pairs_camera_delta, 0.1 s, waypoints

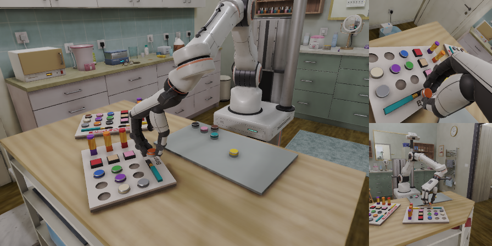R -95 75 720, 4 90 42, -87 -18 45, 22, tips 22 45 176, 34 88 178, 9 87 178, -14 60 80, -31 60 72. Base. Camera 421, -3 -91 -40

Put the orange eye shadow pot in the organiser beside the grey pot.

position x=-31 y=+35 z=-44 rotation rx=-0.7 ry=-0.4 rz=+0.1 grip=-14 thumb thumb_x=+1 thumb_y=+12 thumb_z=-3 index index_x=-1 index_y=-6 index_z=-2 middle middle_x=+0 middle_y=-6 middle_z=-2 ring ring_x=+0 ring_y=+0 ring_z=+0 little little_x=+1 little_y=-1 little_z=+1 | base forward=+0 left=+0 turn_left=+0.0
